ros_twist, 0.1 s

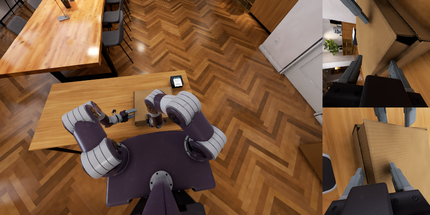R 365 48 106, 48 34 -81, 86 0 51, 64. L 436 166 114, 43 -78 -46, -22 40 -89, 67. Base. Camera 3 -8 1005, 45 -7 -89, -14 -99 0

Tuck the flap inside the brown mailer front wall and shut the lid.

right_twist: {linear: {x: -0.004, y: 0.001, z: -0.005}, angular: {x: -0.01, y: 0.40, z: 0.00}}
right_gripper: {position: 0.064}
left_twist: {linear: {x: 0.000, y: 0.000, z: 0.000}, angular: {x: 0.00, y: 0.00, z: 0.00}}
left_gripper: {position: 0.068}
cmd_vel: {linear: {x: 0.000, y: 0.000}, angular: {z: 0.00}}
